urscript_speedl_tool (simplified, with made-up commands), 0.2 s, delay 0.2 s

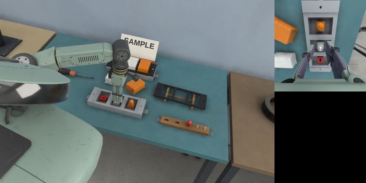R -6 824 806, 1 100 0, -24 1 -97, 36. Base. Camera 894, 7 70 71, 100 -10 0

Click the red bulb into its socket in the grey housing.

speedl(in_tool([0.257, 0.015, -0.056, 0.24, 0.15, 0.00]), a=5)
rq_move(179)
set_base([0.000, 0.000, 0.00])
